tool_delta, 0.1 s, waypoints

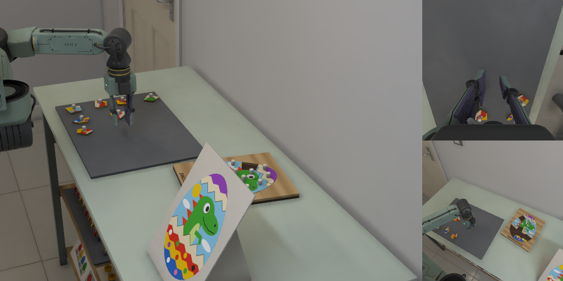R -253 860 1738, 1 100 0, -90 1 -44, 28. Base. Camera 1766, 1 47 88, 100 -2 0

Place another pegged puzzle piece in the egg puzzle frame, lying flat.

R442547499499500501500 B500500500
